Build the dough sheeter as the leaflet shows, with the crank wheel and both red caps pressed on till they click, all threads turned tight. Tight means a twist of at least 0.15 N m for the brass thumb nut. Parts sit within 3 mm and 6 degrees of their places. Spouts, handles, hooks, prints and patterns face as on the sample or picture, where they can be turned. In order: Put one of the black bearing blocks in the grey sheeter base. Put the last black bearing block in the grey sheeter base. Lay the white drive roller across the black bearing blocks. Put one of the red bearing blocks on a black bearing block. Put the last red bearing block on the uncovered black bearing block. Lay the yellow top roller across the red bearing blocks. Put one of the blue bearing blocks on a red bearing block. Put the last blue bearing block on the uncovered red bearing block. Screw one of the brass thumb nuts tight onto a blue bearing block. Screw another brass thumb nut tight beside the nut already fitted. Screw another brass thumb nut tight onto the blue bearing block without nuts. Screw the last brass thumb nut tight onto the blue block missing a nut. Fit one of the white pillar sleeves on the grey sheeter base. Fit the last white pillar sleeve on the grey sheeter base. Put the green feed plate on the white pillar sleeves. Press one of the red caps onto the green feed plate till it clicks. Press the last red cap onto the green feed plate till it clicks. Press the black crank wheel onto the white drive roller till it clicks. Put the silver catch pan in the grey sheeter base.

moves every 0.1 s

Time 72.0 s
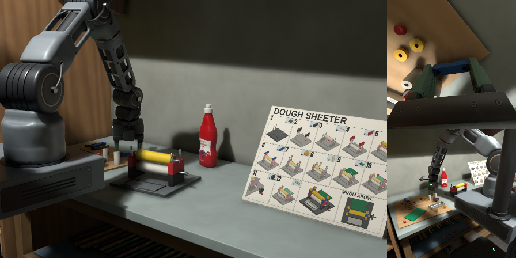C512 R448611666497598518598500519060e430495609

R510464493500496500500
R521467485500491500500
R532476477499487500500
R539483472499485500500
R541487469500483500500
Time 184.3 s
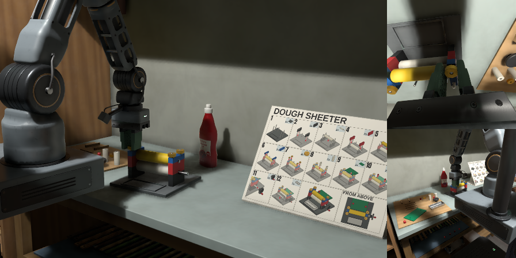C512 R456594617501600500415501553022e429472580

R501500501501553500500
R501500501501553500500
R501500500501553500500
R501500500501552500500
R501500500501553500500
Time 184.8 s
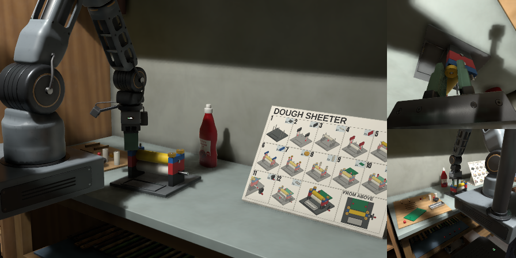C512 R456594617500600500488500599022e429472580

R501500500501553500500
R501500500501553500500
R501500500500553500500
R501500500500553500500
R501500500500553500500
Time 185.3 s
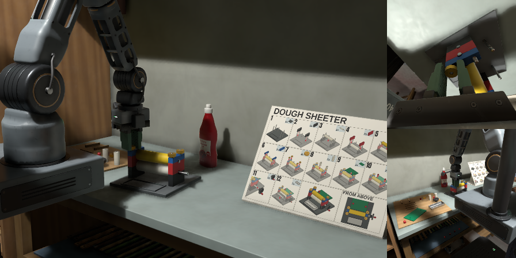C512 R456594617500600500582500557022e429472580

R501500500500553500500
R501500500500553500500
R501500500500553500500
R501500500500549500500
R501500500500531500500
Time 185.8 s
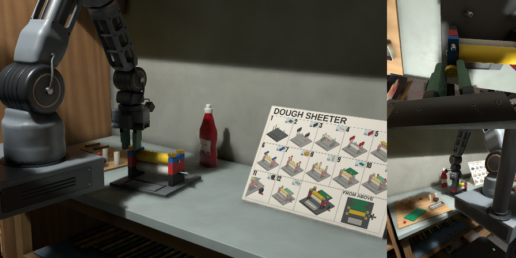C512 R456594617500600500593500464022e429472580

hold
hold
hold
R500500500500500500510
R500500500500500500508
hold
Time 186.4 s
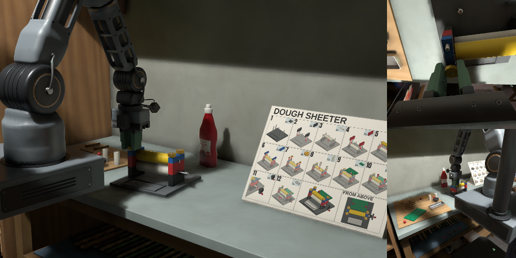C512 R456594617500600500589500454022e429472580

hold
R501500500500488500500
R501500500500467500500
R500500500500452500500
R500500500500448500500
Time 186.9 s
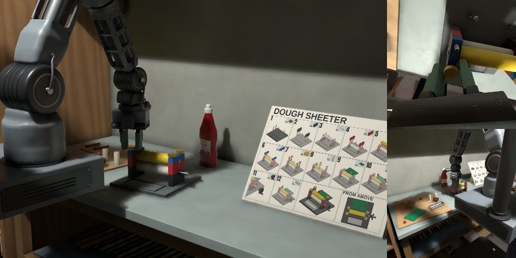C512 R457595617500600500600500495030e429472580

R500500500500447500500
R500500500500447500500
R500500500500447500500
R500500500500448500500
R500500500500448500500
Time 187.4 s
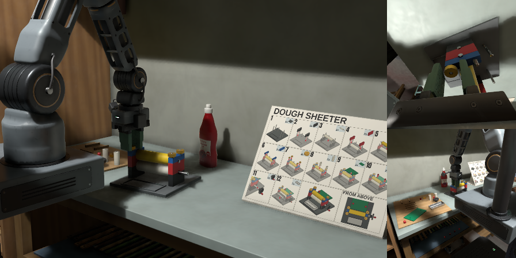C512 R457595617501600500567499575030e429472580

R500500500500447500500
R500500500500447500500
R500500500500447500500
R500500500500447500500
R500500500500447500500
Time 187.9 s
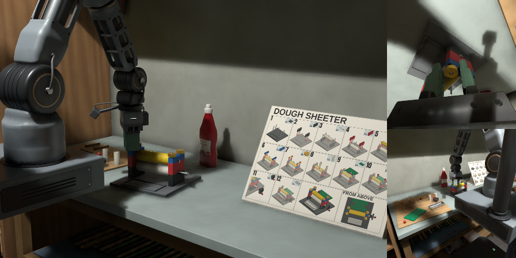C512 R457595617500600500474500597030e429472580

R500500500500448500500
R500500500500448500500
R500499500500447500500
R500499500500447499500
R500500500500447499500
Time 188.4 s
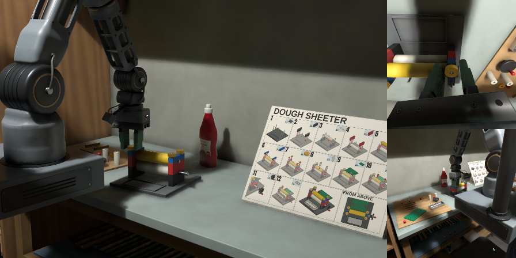C512 R457594617500600501403500523030e429472580

R500500500500447500500
R500500500500447500500
R500500500500447500500
R500500500500447500500
R500500500500448499500
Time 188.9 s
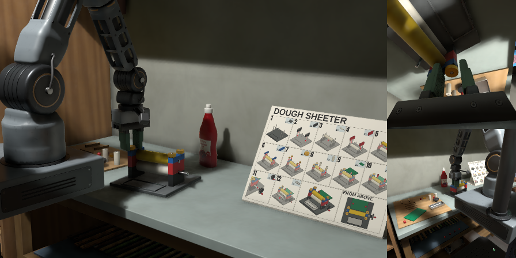C512 R456594617500600501428500431030e429472580

R500500500500448499500
R500500500500447500500
R500500500499459500500
R500500500500480500500
R500500500
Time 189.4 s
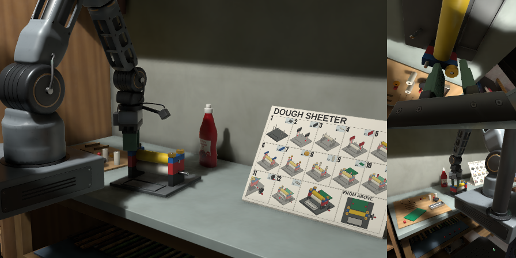C512 R456595617500600500496500400030e429472580

R500500499500500500500
R500500500500501500485
hold
R500500500500500500500
hold
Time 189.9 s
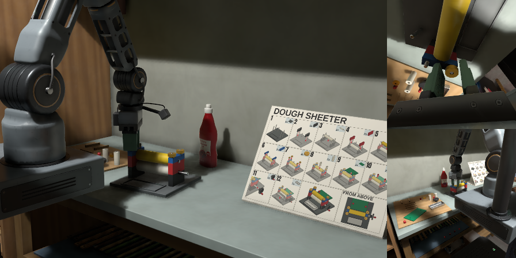C512 R456595617500600501496501400030e429472580

hold
hold
hold
R501500500500500500493
R501500500500512500504
R501500500500533500500
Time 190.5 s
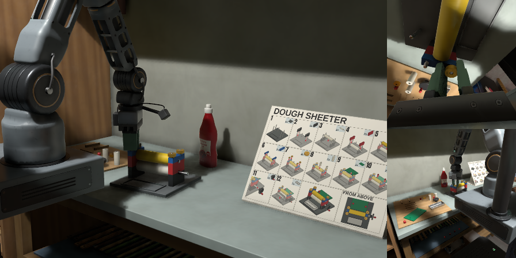C512 R456595617500600500489500401020e429472580

R500500500500547500500
R500500500500552500500
R501500500500553500500
R501500500500553500500
R501500500500553500500
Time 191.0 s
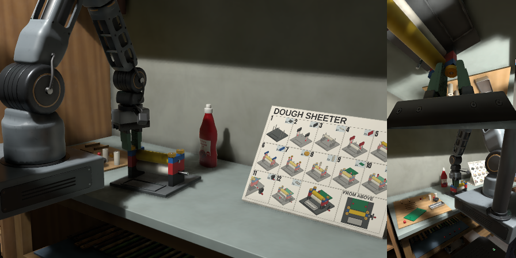C512 R456595617501600500413501450020e429472580

R501500500500553500500
R501500500500553500500
R501500500500553500500
R501500500500552500500
R501500500501553500500
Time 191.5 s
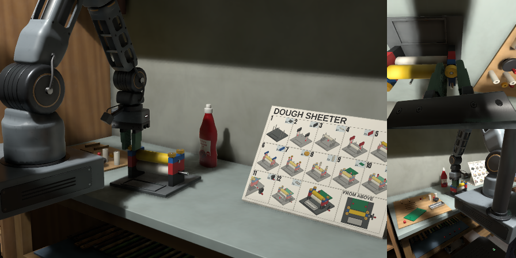C512 R456595617501600500411501545020e429472581

R501500500501553500500
R501500500500553500500
R501500500500553500500
R501500500500553500500
R501500500501552500500
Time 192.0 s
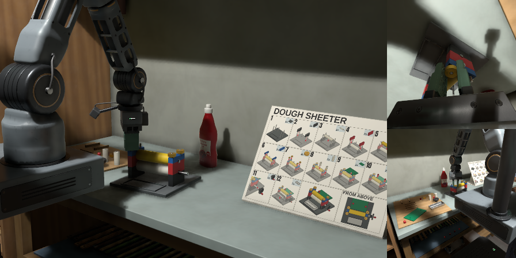C512 R457595617501600500489500599020e429472581

R501500500501552500500
R501500500500553500500
R501500500500553500500
R501500500501553500500
R501500500501553500500
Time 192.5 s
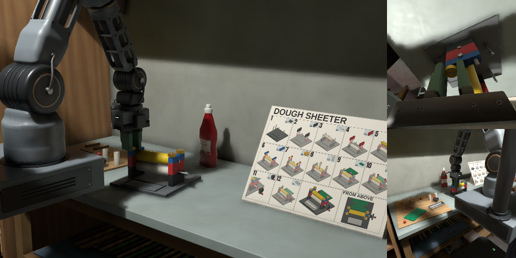C512 R456595617501600500577499564020e429472581

R501500500500553500500
R501500500500553500500
R501500500500552500500
R500500500500552500500
R501500500500541500500
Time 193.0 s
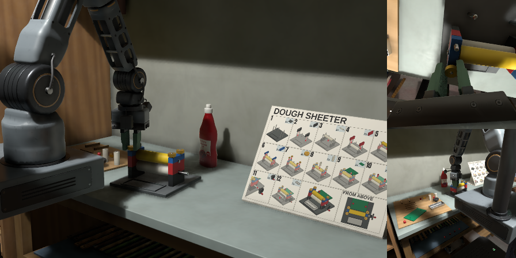C512 R456595617501600500596499472020e429472581

R501500500500520500500
hold
hold
R501500500500500500510
hold
hold
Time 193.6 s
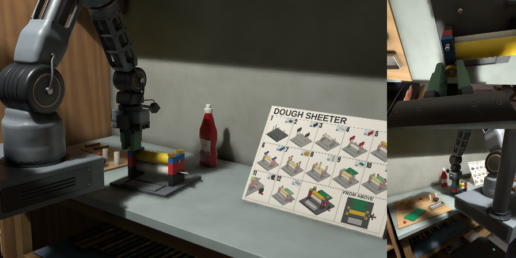C512 R456595617501600500589500454022e429472581

hold
R500500500
hold
R500500500500496500500
R500500500500478500500
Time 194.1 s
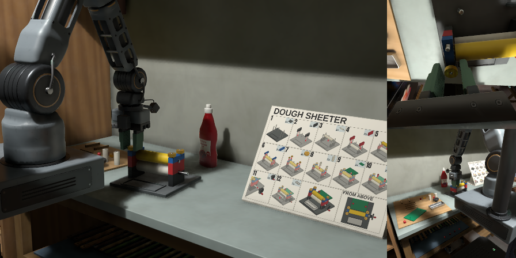C512 R457595617501600500592500461030e429472581

R500500500500458500500
R500500500500449500500
R500500500500448500500
R500500500500448500500
R500500500500447500500
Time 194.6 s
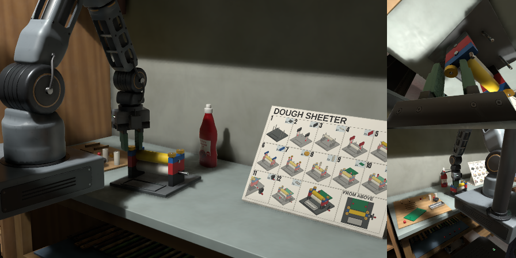C512 R457595617501600500586499551030e429472581

R500500500500447500500
R500499500500447500500
R501499500500447500500
R501500500500447500500
R500500500500447500500
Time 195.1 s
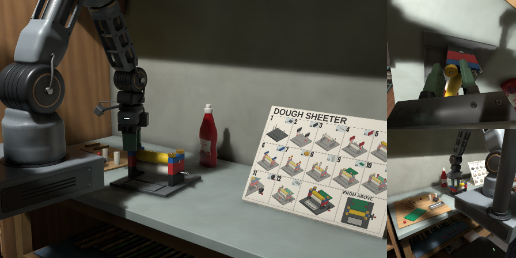C512 R457595617500600501513499599030e429472580

R500500500500448500500
R500500500500448500500
R500500500500447500500
R500500500500447499500
R500500500500447499500
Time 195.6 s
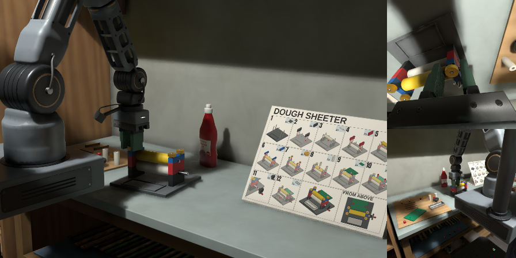C512 R457595617501600501419500558030e429472580

R500500500500447500500
R500500500500448500500
R500500500500448500500
R499500500499447500500
R500500500500447499500
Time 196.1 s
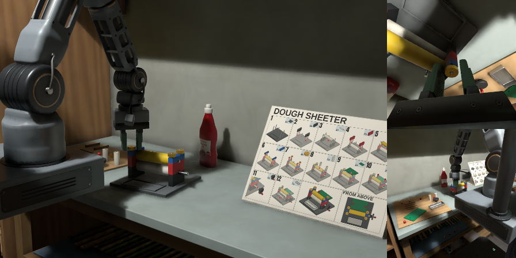C512 R457595617500600500407500464030e429472581

R500500500500447500500
R500500500500447500500
R500500500500448500500
R500500500500448500500
R500500500500451500500
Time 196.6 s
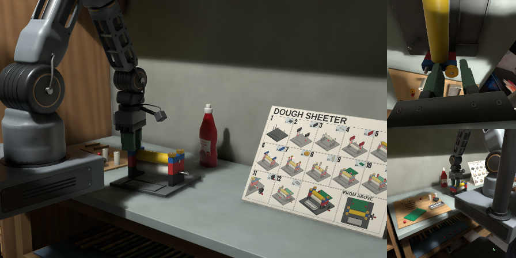C512 R457595617500600500469500405030e429472581

R500500500500469499500
hold
R500500500500498500500
R500500500500500500484
hold
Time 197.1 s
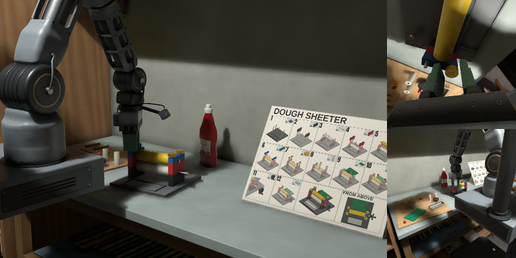C512 R457595617501600500496500400030e429472581

hold
hold
hold
hold
R500500500500504500492
R500500500500522500500
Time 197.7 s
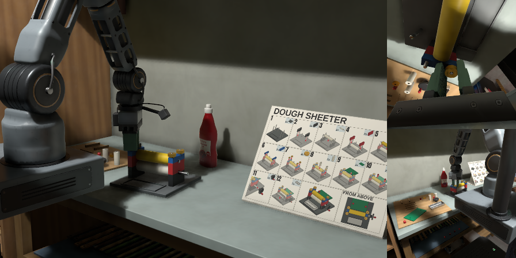C512 R456595617501600500494500400022e429472581

R500500500500541501500
R500500500500551501500
R500500500500553500500
R500500500500553500500
R500500501500552500500
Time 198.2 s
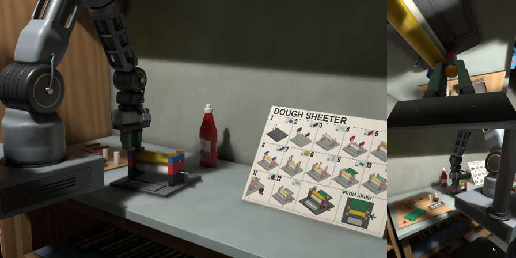C512 R456595617500600500418500442022e429472581

R501500501500552500500
R501500501500553500500
R501500501501553500500
R501500501501553500500
R501500501500553500500
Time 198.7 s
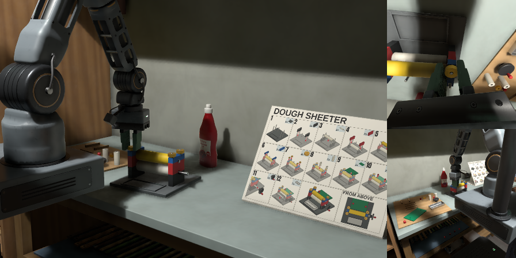C512 R456595617500600500407500536022e429472581

R501500500500553500500
R501500500501553500500
R501500500501553500500
R501500500500552500500
R501500500500552500500
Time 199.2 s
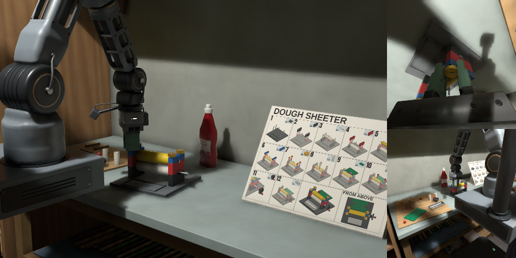C512 R456595617500600500478500598022e429472581

R501500500500553500500
R501500500501553500500
R501500500501553500500
R501500500500553500500
R501500500500553500500
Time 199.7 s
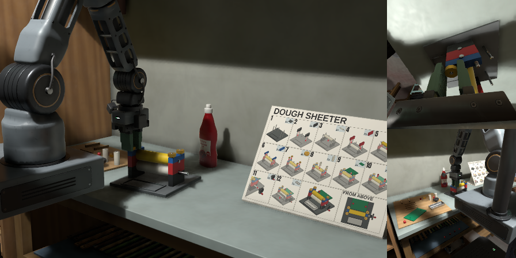C512 R456595617500600500562500578022e429472581

R501500500500553500500
R501500500500553500500
R501500500500553500500
R501500500500552500500
R501500500500549500500
